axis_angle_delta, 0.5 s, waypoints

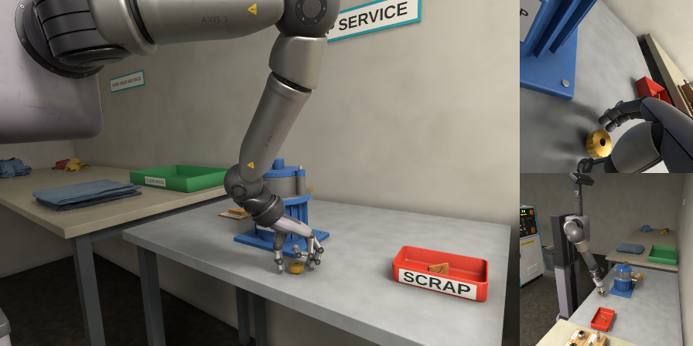R 361 -272 17, 0 0 -100, 79 -62 0, 46, tips 12 10 105, 20 68 106, 5 69 106, -8 34 55. Base. Camera -114 -596 292, 75 64 -15, 64 -76 -5

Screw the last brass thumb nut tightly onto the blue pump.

position: 0.0 0.0 0.0; rotation: -0.08 0.03 -1.00 0.5; gripper: 3.1; thumb: 0.0 0.7 0.0; index: 0.0 -1.0 0.0; middle: 0.0 -0.9 0.0; ring: 0.0 0.0 0.0
base: 0.0 0.0 0.0
